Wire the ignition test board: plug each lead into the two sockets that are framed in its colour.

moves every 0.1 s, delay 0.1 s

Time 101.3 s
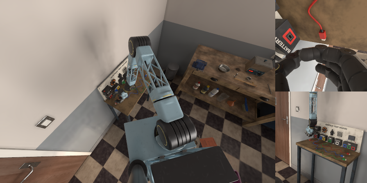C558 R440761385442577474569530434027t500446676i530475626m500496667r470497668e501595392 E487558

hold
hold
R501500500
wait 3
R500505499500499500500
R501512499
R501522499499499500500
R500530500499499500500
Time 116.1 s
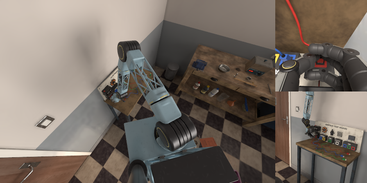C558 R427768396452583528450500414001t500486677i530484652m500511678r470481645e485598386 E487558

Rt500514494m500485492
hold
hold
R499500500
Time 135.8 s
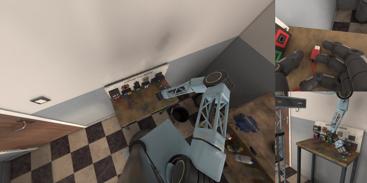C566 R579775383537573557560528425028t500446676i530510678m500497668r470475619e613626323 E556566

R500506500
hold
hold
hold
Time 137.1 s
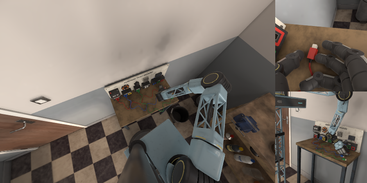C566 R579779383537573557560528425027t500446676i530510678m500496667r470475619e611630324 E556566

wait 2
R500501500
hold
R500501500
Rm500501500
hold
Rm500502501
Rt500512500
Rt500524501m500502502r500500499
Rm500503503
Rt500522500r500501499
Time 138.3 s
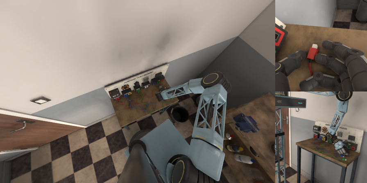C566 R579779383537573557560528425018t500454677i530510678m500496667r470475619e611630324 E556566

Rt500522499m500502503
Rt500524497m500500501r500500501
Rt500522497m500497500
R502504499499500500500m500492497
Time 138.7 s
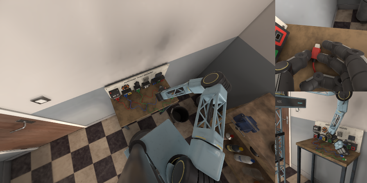C566 R579778384537573558560529425011t500466679i530510678m500500670r470475618e611630324 E556566

Rm500487493
Rm500484491
Rm500483489
hold
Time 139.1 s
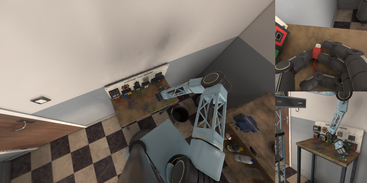C566 R579778384537573557560529425011t500467680i530510678m500501670r470475619e611629324 E556566

hold
R503502498
R503498498
R503490497499498500500
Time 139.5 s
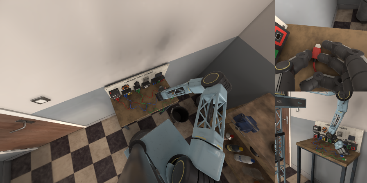C566 R579778384537573557560529425011t500467680i530510678m500501670r470475619e612629324 E556566

R503482497499495501500
R504476496497491501500
R506477497495487502500
R506482499492482504500
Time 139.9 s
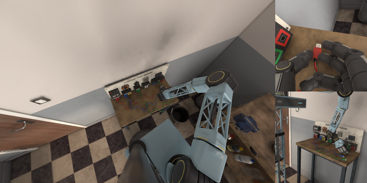C566 R580772382532575558564527429011t500468680i530510678m500502670r470475619e615622322 E556566

R506488501489478506500
R507491503487475506500
R506494505486474506500
R506495506486474507500
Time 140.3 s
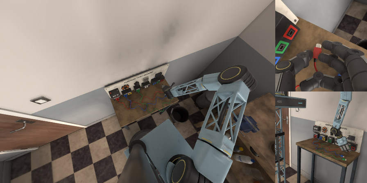C566 R581766382512584554581523446011t500468680i530510678m500503670r470475619e620606318 E556566

R506494506487474507500
R506494505490474506500
R506494505494474505500
R506495504501475503500
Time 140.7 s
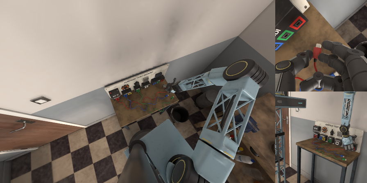C566 R583764384488591539594523475011t500468680i530510678m500503670r470475619e618596317 E556566

R506495504507475502500
R506496503512477502500
R506496504515479503500
R505497505516479503500
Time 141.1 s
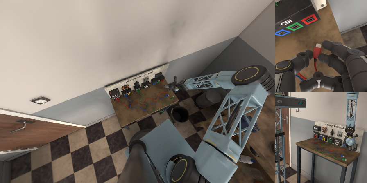C566 R585762386472589537596526510011t500468680i530510678m500503670r470475619e631601309 E556566

R504498507516478502500
R501501512514480502500
R498506516511482502500
R495511520507485502500
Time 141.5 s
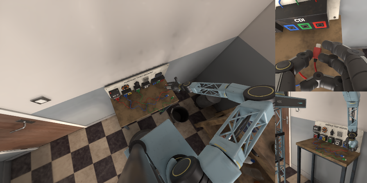C566 R586762389458579544588523542011t500468680i530510678m500503670r470475619e649617294 E556566

R493513521503488501500
R492512517501492500500
R493508512501495500500
R497504506
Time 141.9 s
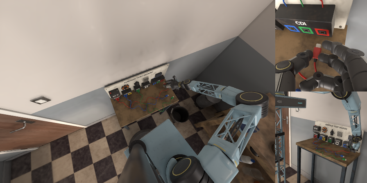C566 R583766396449576540578521559011t500468680i530510678m500503670r470475619e648630294 E556566

R500501502500499500500
hold
hold
hold
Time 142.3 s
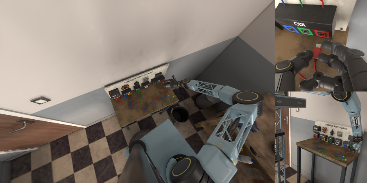C566 R582767398448576539577521561011t500468680i530510678m500503670r470475619e647632295 E556566

Ri500496497m500492496r500500506
Ri500485492m500487493r500504511
Ri500482491m500484491r500505511
Ri500484491m500483490r500504510
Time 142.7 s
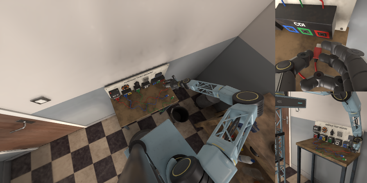C566 R583767398448576539577521561011t500470680i530506675m500504671r470475624e647632295 E556566

Ri500490493r500502508
Ri500494494r500501507
Ri500496495r500501507
Ri500497495m500483490r500501507
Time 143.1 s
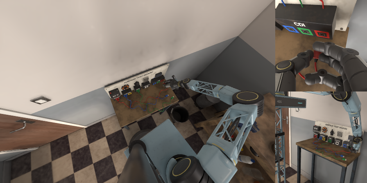C566 R583767398448576539577521561011t500470680i530490665m500504671r470479636e647632295 E556566

hold
hold
Ri500497495m500485493r500501506
Ri500497494m500484491r500501505
Ri500497494m500483490
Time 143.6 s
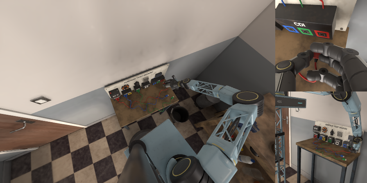C566 R582767398448576539577521561011t500470680i530485658m500504671r470481645e647632295 E556566

Ri500498494
Ri500498494
Ri500498494
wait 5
R498500502500501500500
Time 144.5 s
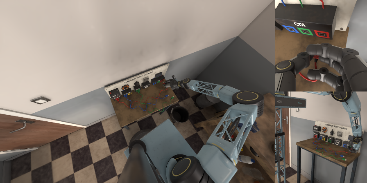C566 R582767398448576539577521561011t500470680i530481648m500504671r470481647e647632295 E556566

R497499505500502500500
R494499509500504500500
R493498511500504500500
R494499509500503500500
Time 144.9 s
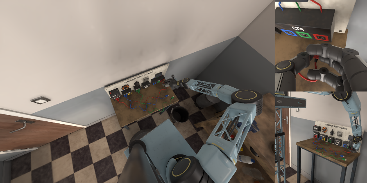C566 R581767401449576541579521558011t500470680i530481648m500504671r470481647e646632297 E556566

R497499506
R499500502
hold
hold
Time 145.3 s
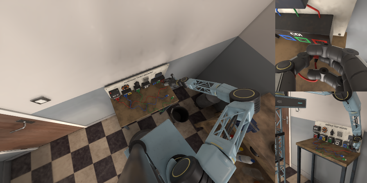C566 R580767403450576542580521556011t500470680i530481648m500504671r470481647e644631299 E556566

hold
R500500500
hold
R499500501
R499500502
R499500503501501500500
R499499503
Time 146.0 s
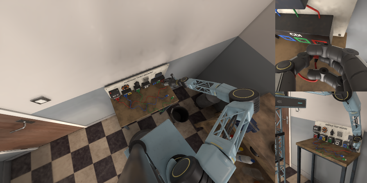C566 R579767403450576542580521556011t500470680i530481648m500504671r470481647e643631299 E556566

R499499502
R499499503
R499500503
R499500503
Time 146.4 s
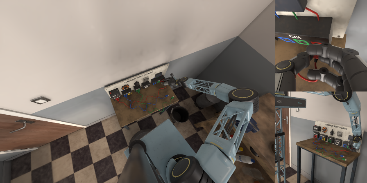C566 R579767405451576543580521556011t500470680i530481648m500504670r470481647e643632299 E556566

R498500503
R498500503
R498500503
R498499503
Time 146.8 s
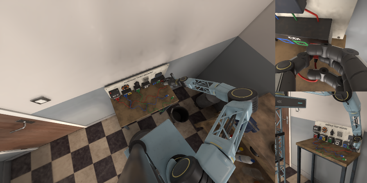C566 R579767405451576543580521556010t500470680i530481648m500504670r470481647e642632300 E556566

R498500504
R498500505
R497500505
R497500504
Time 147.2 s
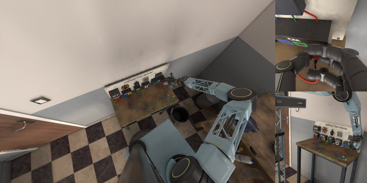C566 R578767406451576543580521556010t500469680i530481648m500503670r470481647e642632301 E556566

R497500504i500499497m500490497
R497500505i500499495m500487495
R500500500i500499494m500486494
R500500499i500499495m500485492
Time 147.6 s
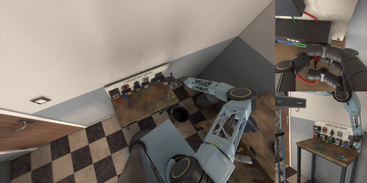C566 R578767407450576543580521556011t500470680i530480643m500504671r470481647e641632301 E556566

Ri500500499m500484491
Ri500501503m500483490
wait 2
Rt500502499i500500502m500506505
Rt500485499m500514507
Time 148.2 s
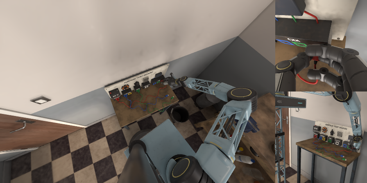C566 R578767406451576543580521556011t500470680i530480644m500504670r470481647e642632301 E556566

Rt500480498m500518507
R499500501t500481497m500517505
Rt500496499m500502501
Rt500507500i500501501m500494499
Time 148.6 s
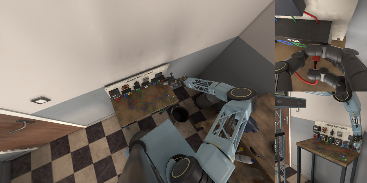C566 R578767406451576543580521556042t500454678i530480645m500520677r470481647e642632301 E556566

Rt500510501m500491498
Rt500508501m500493498
hold
Ri500502501
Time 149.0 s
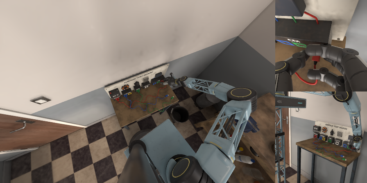C566 R578767407451576543580521556030t500461679i530480645m500514676r470481647e642632301 E556566

hold
Rt500501500
R500500499i500501502
R501500497500501499500
R501500493501503497500i500500502
R500500487503507492500t500503499i500499500m500500501
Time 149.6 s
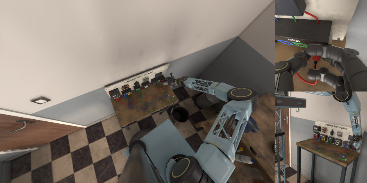C566 R578767406451576543581520555026t500463679i530481646m500512676r470481647e642632301 E556566

R498500483505510488500t500504498i500499499
R497499484505510488500t500505498i500499498m500500502
R497500488504508490500t500504498m500500501
R499501493502505494500m500500501
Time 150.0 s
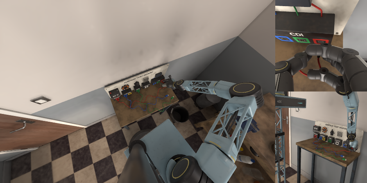C566 R578767401467578553588506546023t500466677i530481646m500513677r470481647e639621304 E556566

hold
hold
hold
Rt500512500m500495499
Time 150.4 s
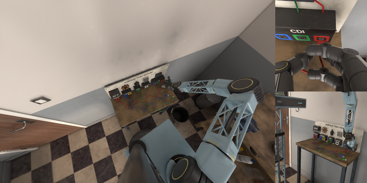C566 R578767399473579555590501543021t500468676i530481645m500513678r470481647e636618307 E556566

Rt500519500
Rm500496499
Rt500511499
Rt500507499
